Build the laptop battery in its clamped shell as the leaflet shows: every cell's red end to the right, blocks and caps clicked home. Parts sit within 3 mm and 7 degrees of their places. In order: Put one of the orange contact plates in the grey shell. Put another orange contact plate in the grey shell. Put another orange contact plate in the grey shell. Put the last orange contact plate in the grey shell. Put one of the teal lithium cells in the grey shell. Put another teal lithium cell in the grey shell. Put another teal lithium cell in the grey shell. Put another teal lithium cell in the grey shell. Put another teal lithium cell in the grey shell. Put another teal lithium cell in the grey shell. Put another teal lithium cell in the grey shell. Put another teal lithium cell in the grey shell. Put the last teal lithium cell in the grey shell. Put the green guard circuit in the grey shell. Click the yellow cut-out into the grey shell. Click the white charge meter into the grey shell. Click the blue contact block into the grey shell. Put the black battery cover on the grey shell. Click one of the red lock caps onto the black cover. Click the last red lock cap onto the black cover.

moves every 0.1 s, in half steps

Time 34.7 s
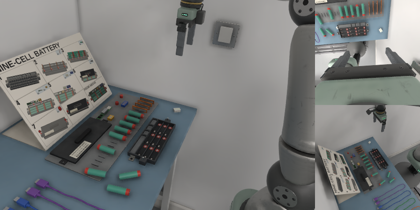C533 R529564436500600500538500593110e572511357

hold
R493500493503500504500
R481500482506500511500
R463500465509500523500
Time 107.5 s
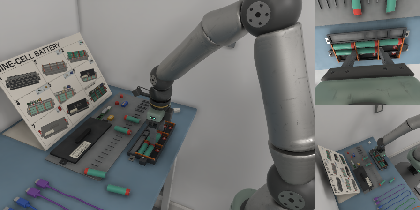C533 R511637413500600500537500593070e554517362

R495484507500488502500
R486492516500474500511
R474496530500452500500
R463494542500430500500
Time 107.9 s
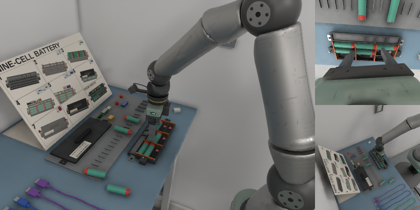C533 R508635417500600500517500599081e554518364

R458494548500420500500
R456496549500416500500
R454496549500414500500
R455496551500412502500
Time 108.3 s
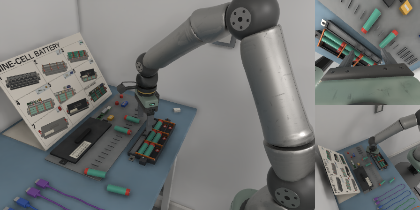C533 R498633427500600499455501589081e550523374

R457496551500414502500
R458496548500420500500
R465496537502434500500
R476498528502452502500
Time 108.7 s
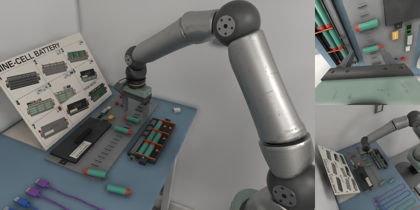C533 R489633437501600500412501548081e547530384

R488502516500474502500
R495506507500490500500
R498504500
R500502498
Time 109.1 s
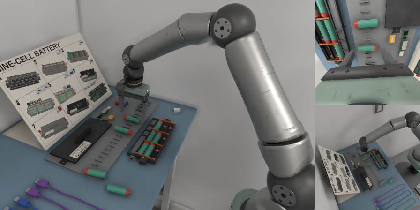C533 R487633439500600500407500536081e546531386

hold
hold
hold
R500508500500502500500
R498516500
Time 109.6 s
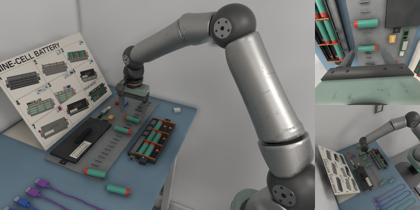C533 R488634439500600500407500537081e546531386

R498520500
R500520500
R500516500
R500510500
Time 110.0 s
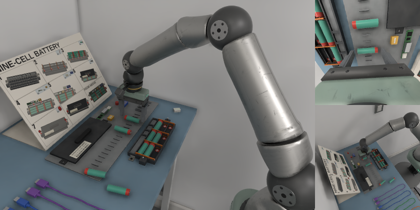C533 R487638439500600500407500537081e545533387

hold
hold
R500500500500502500474
hold
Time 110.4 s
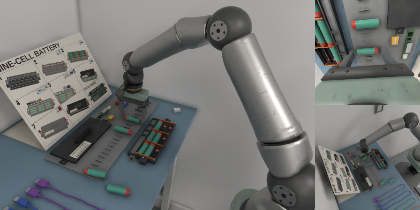C533 R487639439500600500407500538081e545533387

hold
hold
hold
hold
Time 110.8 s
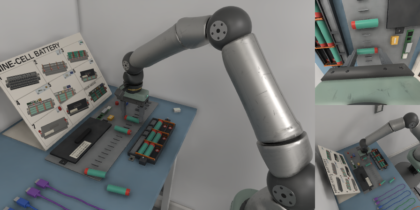C533 R487638439500600500408500538064e545533387

hold
hold
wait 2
R500488500e499496492
R500478500e502492488
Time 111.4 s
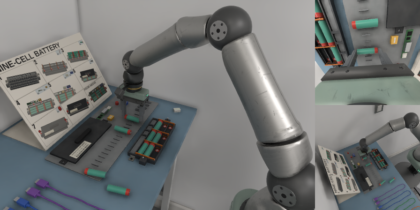C533 R487637439500600500408500538064e545533387

R506476497500508500500e506488487
R516484496500522500500
R531490490500544500500
R544496484500566500500
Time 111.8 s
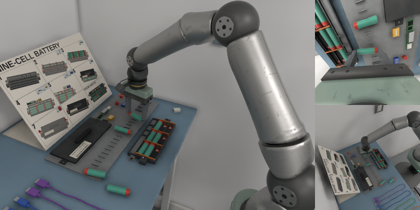C533 R492634438500600500420500560064e547529383

R554496480500578500500
R558498480500586500500
R560498479498588500500
R560496479498586500500
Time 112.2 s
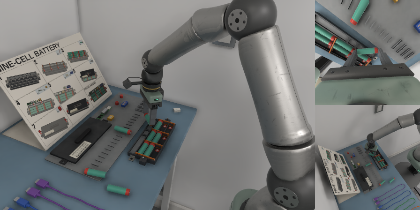C533 R505633433499600500473500596064e551523376

R558496482500586500500
R556496480500584498500
R546498483500568498500
R535500487500550500500
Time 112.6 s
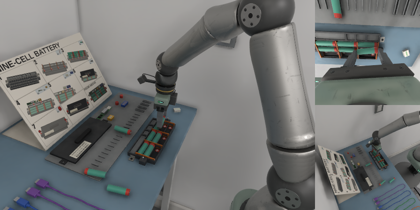C533 R516633430500600500529500596064e554519369

R517504494500528500500
R506506499
hold
R500500500500500500500
R500500500
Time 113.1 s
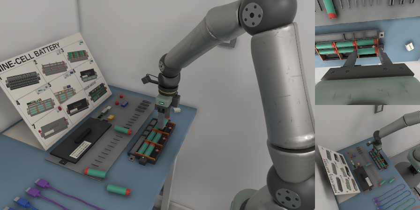C533 R518634429500600500537500593064e555519368

hold
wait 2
R500502500
R500506500
R500510498
